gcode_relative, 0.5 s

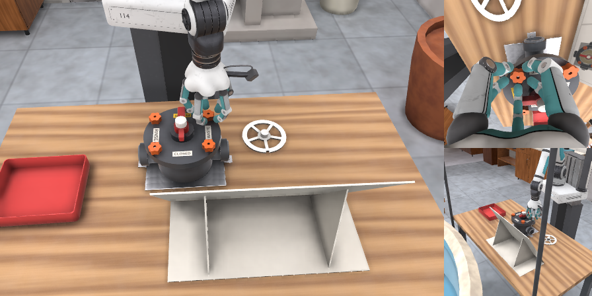R 364 210 131, 0 0 -100, 67 -74 0, 37, tips 0 -26 146, 25 -9 147, 15 21 146, -16 22 147, -25 -8 147. Camera 969 345 724, -64 -11 -76, -17 99 1

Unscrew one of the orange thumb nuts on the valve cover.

G91 G1 X-0.2 Y-0.1 Z-4.6 A0.3 B0.0 C-51.0 S29.6
M100 (thumb) 0.0 5.6 -0.3
M100 (index) -5.1 2.1 0.0
M100 (middle) -3.1 -4.1 0.0
M100 (ring) 3.0 -3.8 0.0
M100 (little) 4.9 1.9 0.0
